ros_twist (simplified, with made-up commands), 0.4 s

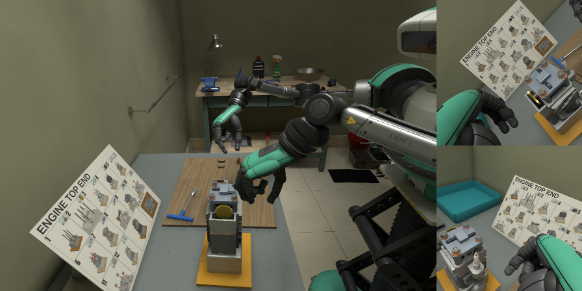R 587 -13 290, -21 42 -88, 89 45 0, 14, tips 15 27 124, 16 67 126, 6 43 75, -10 40 66, -21 39 60. L 510 252 312, -2 0 -100, -99 17 2, 24, tips 15 -28 124, 24 -66 125, 6 -67 125, -10 -40 66, -21 -39 59. Base. Camera 545 683 646, 10 -89 -44, -99 -9 -4

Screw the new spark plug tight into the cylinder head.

right_twist: {linear: {x: 0.000, y: 0.000, z: 0.000}, angular: {x: 0.00, y: 0.00, z: 0.00}}
right_gripper: {position: 0.014}
right_thumb: {thumb_x: 0.000, thumb_y: 0.000, thumb_z: 0.000}
right_index: {index_x: 0.000, index_y: 0.000, index_z: 0.000}
right_middle: {middle_x: 0.000, middle_y: 0.000, middle_z: 0.000}
right_ring: {ring_x: 0.000, ring_y: 0.000, ring_z: 0.000}
right_little: {little_x: 0.000, little_y: 0.000, little_z: 0.000}
left_twist: {linear: {x: 0.000, y: 0.000, z: 0.000}, angular: {x: 0.00, y: 0.00, z: 0.00}}
left_gripper: {position: 0.024}
left_thumb: {thumb_x: 0.000, thumb_y: 0.000, thumb_z: 0.000}
left_index: {index_x: 0.000, index_y: 0.000, index_z: 0.000}
left_middle: {middle_x: 0.000, middle_y: 0.000, middle_z: 0.000}
left_ring: {ring_x: 0.000, ring_y: 0.000, ring_z: 0.000}
left_little: {little_x: 0.000, little_y: 0.000, little_z: 0.000}
cmd_vel: {linear: {x: 0.033, y: 0.100}, angular: {z: 0.121}}
